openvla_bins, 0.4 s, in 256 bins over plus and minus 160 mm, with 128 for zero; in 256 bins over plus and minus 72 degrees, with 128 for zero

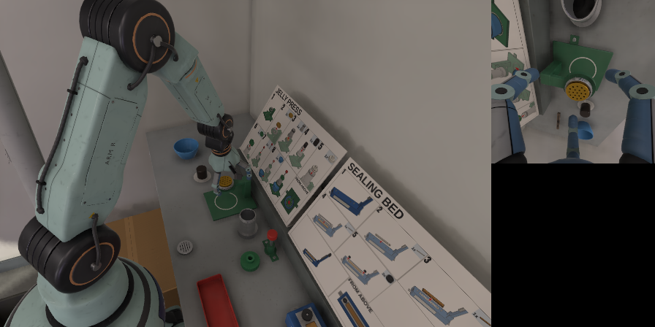R -56 48 939, 9 60 80, -100 7 7, 110, tips 0 -65 147, 54 31 147, -54 31 147. Base. Camera 1571, 1 -75 -66

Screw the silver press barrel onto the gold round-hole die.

149 153 106 143 130 103 146 128 136 128 118 122 128 137 123 128 128 128 128
